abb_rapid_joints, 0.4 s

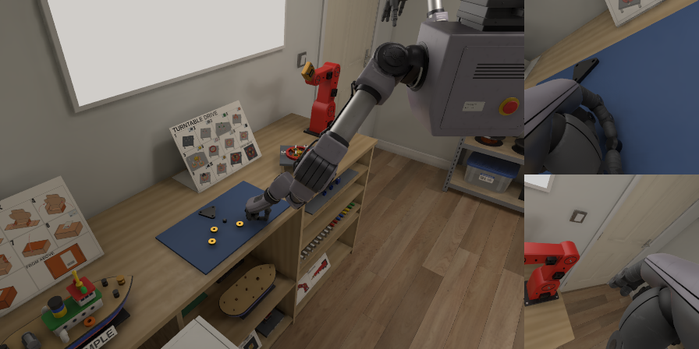R joints 78 -23 73 161 115 -173, 622 38 645, 0 0 -100, 100 0 0, 96, tips 15 -12 123, 26 105 124, 5 106 125, -16 106 122, -40 102 103. L joints -45 35 90 -16 -48 113, 137 578 7, 0 0 -100, -24 -97 0, 5, tips 15 -31 108, 22 -59 110, 5 -44 74, -11 -40 66, -27 -37 60. Torso joints 762. Base. Camera -902 567 891, 84 -1 -54, -1 -100 0
T_ROB_R: MoveAbsJ [78.0,-23.3,72.6,160.8,114.8,-172.5], vmax, fine, tool0;
T_ROB_R: g_MoveTo 96.0;
T_ROB_R: Set_thumb [15.0,-12.0,123.1];
T_ROB_R: Set_index [25.9,105.4,124.4];
T_ROB_R: Set_middle [5.0,106.3,125.3];
T_ROB_R: Set_ring [-16.1,106.2,121.7];
T_ROB_R: Set_little [-39.7,102.0,103.2];
T_ROB_L: MoveAbsJ [-45.0,35.4,89.5,-16.4,-47.7,113.4], vmax, fine, tool0;
T_ROB_L: g_MoveTo 4.8;
T_ROB_L: Set_thumb [15.4,-31.5,108.4];
T_ROB_L: Set_index [21.9,-58.7,110.0];
T_ROB_L: Set_middle [5.0,-43.8,73.9];
T_ROB_L: Set_ring [-11.3,-40.0,66.5];
T_ROB_L: Set_little [-27.0,-37.4,59.5];
Set_torso [761.7];
Set_base [0.0,0.0,0.0];

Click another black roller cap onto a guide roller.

T_ROB_L: g_MoveTo 0.0;
T_ROB_L: Set_thumb [16.4,-38.3,105.3];
T_ROB_L: Set_index [20.9,-51.1,105.6];
T_ROB_L: Set_middle [5.0,-43.8,70.8];
T_ROB_L: Set_ring [-11.3,-40.3,63.2];
T_ROB_L: Set_little [-27.0,-37.4,56.4];
Set_base [-0.1,0.1,0.0];
